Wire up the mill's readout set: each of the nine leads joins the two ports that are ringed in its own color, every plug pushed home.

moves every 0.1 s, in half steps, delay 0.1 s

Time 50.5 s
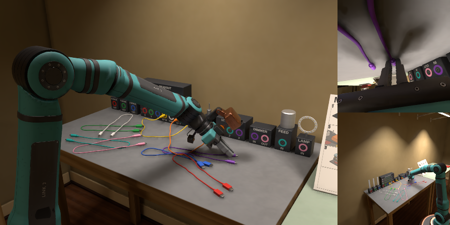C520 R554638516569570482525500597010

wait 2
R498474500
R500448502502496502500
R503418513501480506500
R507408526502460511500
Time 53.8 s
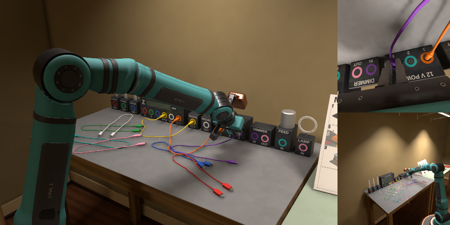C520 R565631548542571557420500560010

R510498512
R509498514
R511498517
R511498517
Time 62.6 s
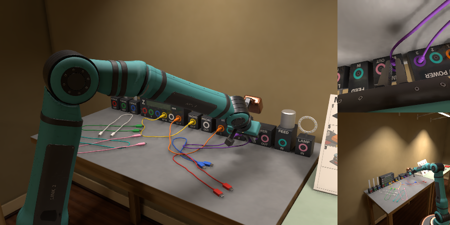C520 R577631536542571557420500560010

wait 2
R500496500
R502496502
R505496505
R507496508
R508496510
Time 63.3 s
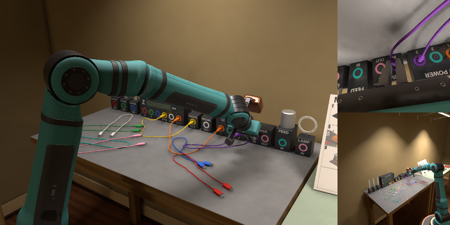C520 R578631536542571557420500560010

R508496512
R506496511
R506496511
R506496511
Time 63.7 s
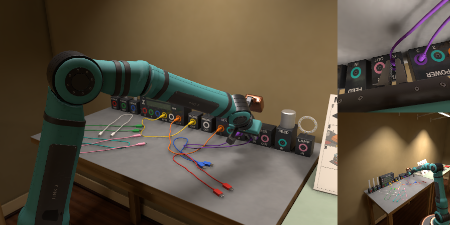C520 R579631538542571556420500560008

R508496510
R508498510
R508498510
hold
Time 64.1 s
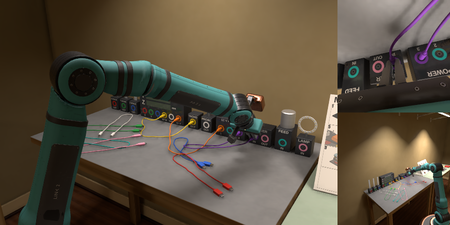C520 R580631540542571557420500560009

hold
R503498505
hold
hold
R502498502500500498510
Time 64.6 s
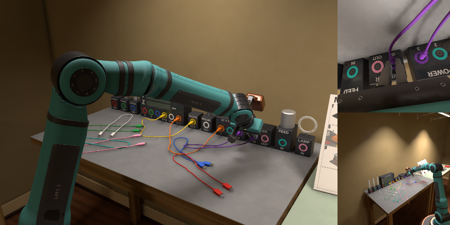C520 R581631540542571556420500560010

R498498500500500498508
R499498496
R495498493500500500480
R495496493500500500500
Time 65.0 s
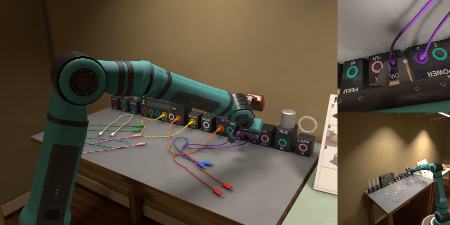C520 R581631540542571556420500560011

hold
hold
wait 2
R500498502
R501498504
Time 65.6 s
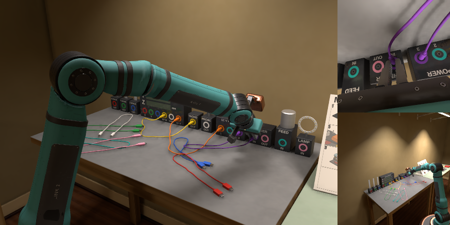C520 R580631539542571556420500560010

R505498507
R506498509
R508496512
R507496514
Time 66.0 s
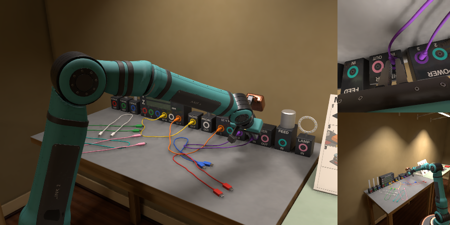C520 R581631540542572556420500560010

R511496517
R512496519
R500498500500500500500
R498498502502500498500
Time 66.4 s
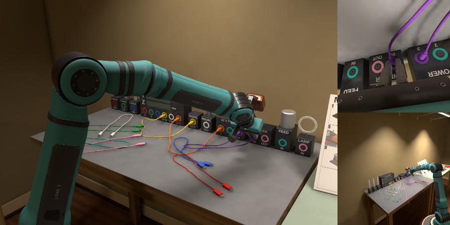C520 R581631540541573555420500560010

hold
hold
hold
hold
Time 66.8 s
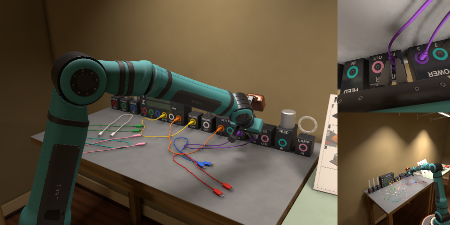C520 R581631540542572556420500560010

R499496504
R499496506502500498500
R501496506
R502496509
hold
R504496511
R505496513
hold
R507496516
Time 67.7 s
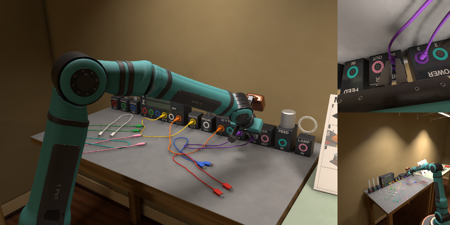C520 R581631540542572555420500560010

R509496516
R510496519
hold
R512496521
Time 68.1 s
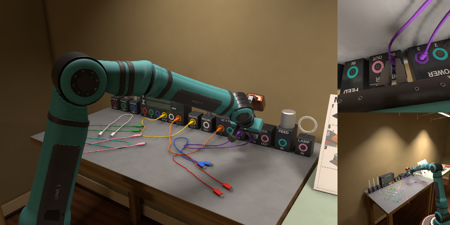C520 R581631540541573555420500560010

R513496523
R498498502500500500500
R500496502503500497500
hold
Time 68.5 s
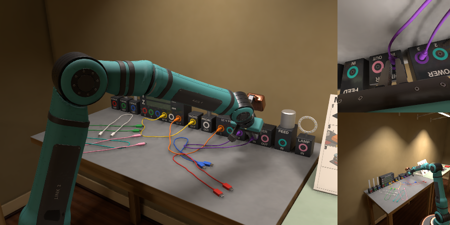C520 R581631540541573555420500560010

hold
R499496504
hold
R498496500500500500500
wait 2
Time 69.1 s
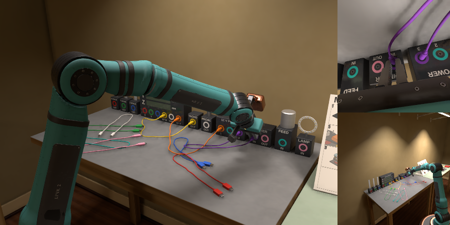C520 R581631540542572555420500560010

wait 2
R498496500500500498510
R498496500502500498508
hold
R498496500502500498500
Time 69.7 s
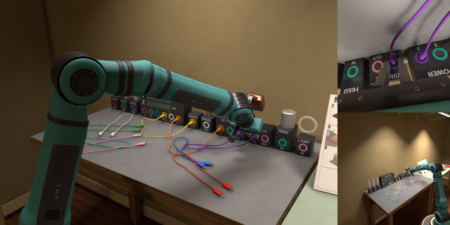C520 R581631540542572556420500560018

R495498495505500497500
R487498485508500493500
R479500473510500492500
R474500468512500492500
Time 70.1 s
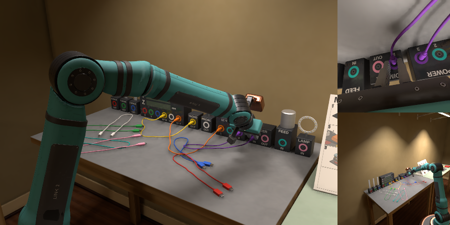C520 R579631538544569558420500560018

R478498471510500492500
R485498483507500495500
hold
hold
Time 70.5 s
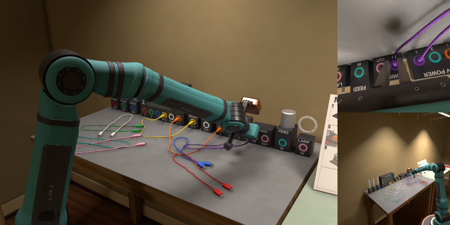C520 R576631535546564561420500560018

R498498500500500500482
hold
hold
hold
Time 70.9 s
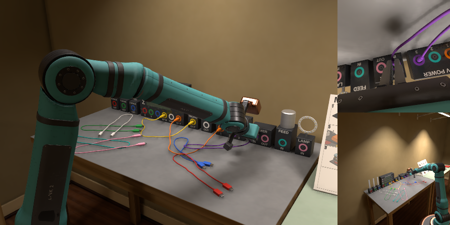C520 R576631535546564561420500560006

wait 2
R498496500
R498494500
R500492502
R503492507
R504494509
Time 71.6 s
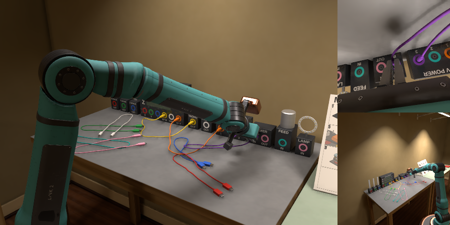C520 R576631535546564561420500560006

R508496512
R507496514
R509496514
R509496514
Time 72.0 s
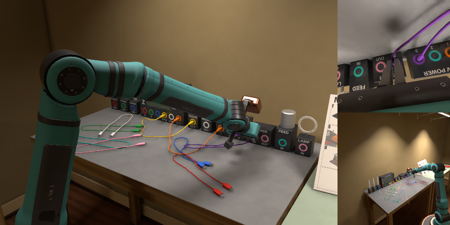C520 R577631536546565561420500560005

R509496514
R511498517
R512498521
R515498524
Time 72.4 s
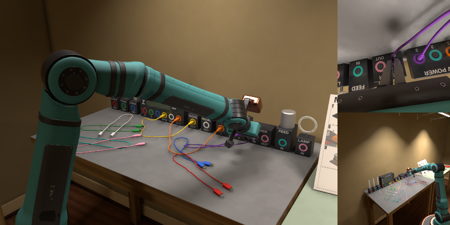C520 R577630536545566560420500560005

R498498502500500500500
R498498502503500497500
hold
hold
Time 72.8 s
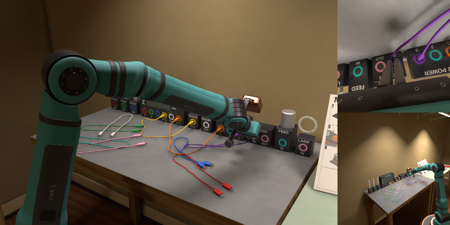C520 R577630536545566560420500560006

hold
hold
R498496500500500500500
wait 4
R496496499500500500516
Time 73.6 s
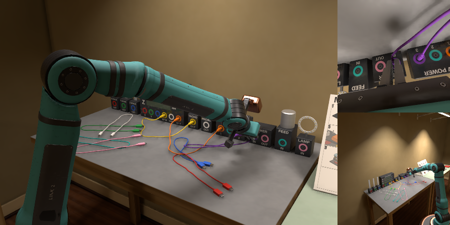C520 R577630536546566560420500561006

hold
hold
hold
R500498500
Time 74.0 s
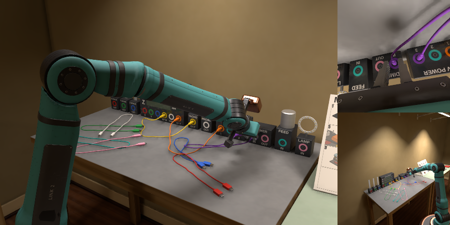C520 R577630536546566560420500561022

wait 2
R488482487502500498500
R474466478502498498500
R440450475495488503500
R407446486488478508500
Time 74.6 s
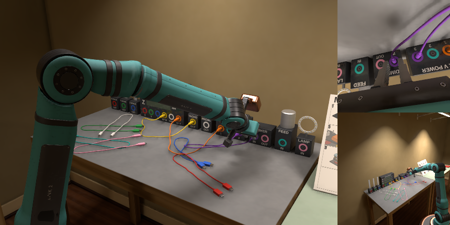C520 R574626533545565561419500559022

R374458506477464513500
R352474524468456518500
R341490536461450518500
R338496539460448516500
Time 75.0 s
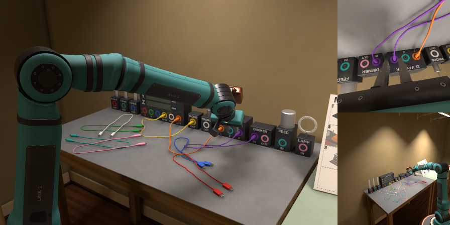C520 R552621536526577558408501540022

R338498541460448514500
R340498539459450510500
R353502536461454508500
R375506531468460505500
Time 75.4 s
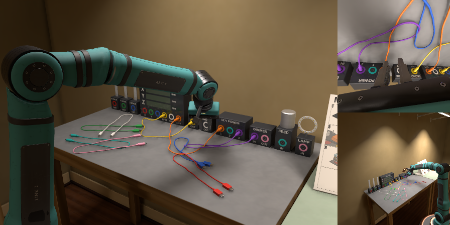C520 R526621543506590543401501512022

R417518525479474504500
R453526521489484502500
R481524512496494501500
hold
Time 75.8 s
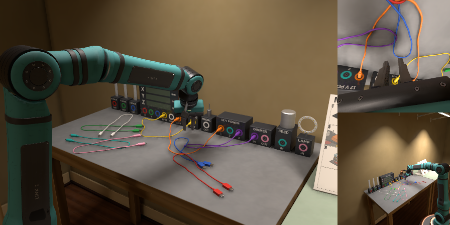C520 R515625547501594534400500500022

hold
hold
R501512506
R501526515
R503546525
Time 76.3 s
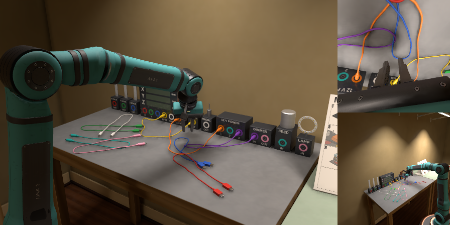C520 R515627548500594534400500500022

R502556527
R501556523
R501548515
R499530506
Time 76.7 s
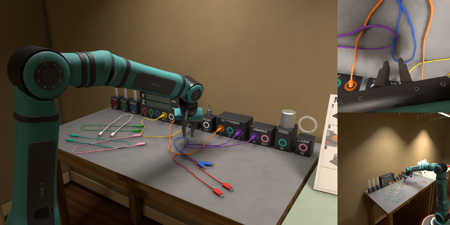C520 R516635552500594534400500500022

R500518502
hold
R498502500
hold
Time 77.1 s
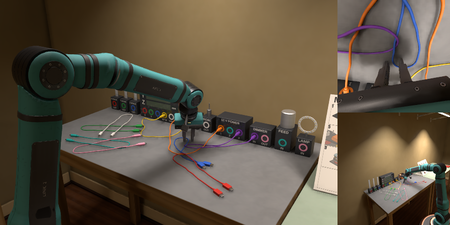C520 R516639553500594534400500500022

R498498500500500500479
hold
hold
hold
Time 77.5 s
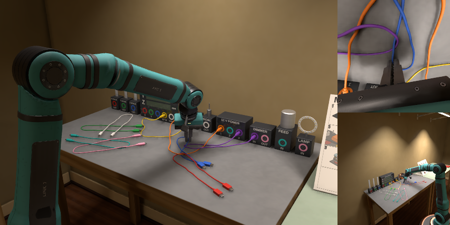C520 R516639553500594534400500500003

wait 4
R501496496
hold
hold
hold
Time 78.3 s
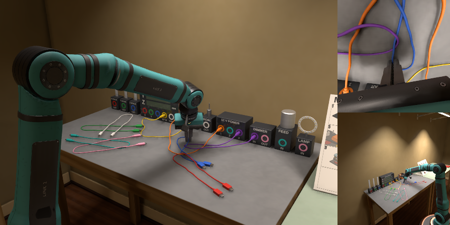C520 R516639553500594534400500500003

hold
R498482498
R498462498
R498434498
R498414498
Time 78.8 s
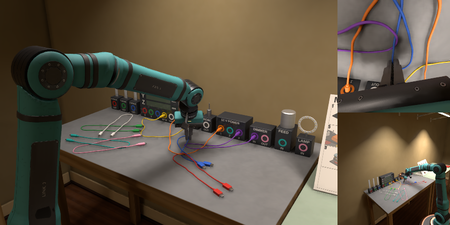C520 R516635553500594534400500500003

R499400496
R497394495
R495392493
R495392493
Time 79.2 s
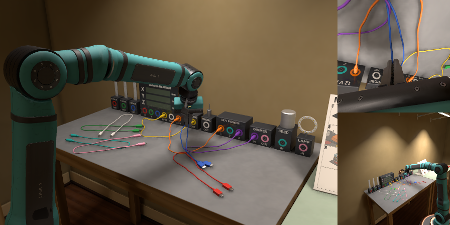C520 R516618552500594534400500500003

R496392491
R496392491
R494392489
R494392489
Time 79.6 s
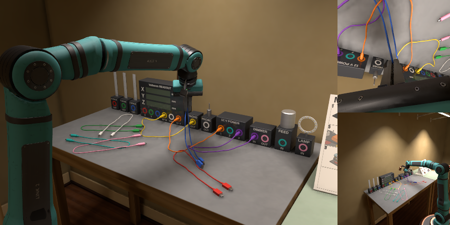C520 R515600551500594534400500500003

R494394489
R494394491
R494394491
R494392489
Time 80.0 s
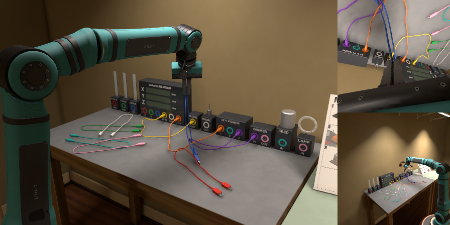C520 R514585550500594534400500500003

R494392489
R494392489
R494394489
R494394489
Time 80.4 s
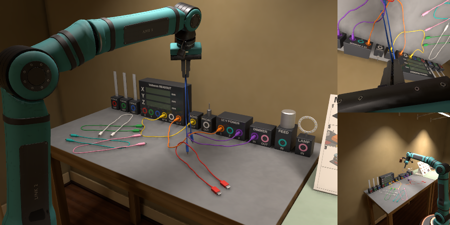C520 R513565548500594534400500500003

R494394489
R494392489
R494392489
R494394489
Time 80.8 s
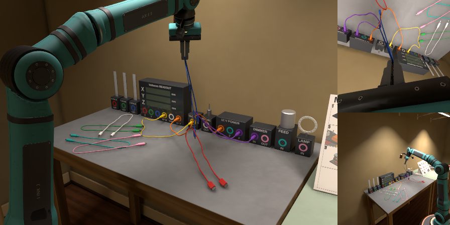C520 R513548546500594534400500500003

R494404491
R495418493
R495438493
R495454493
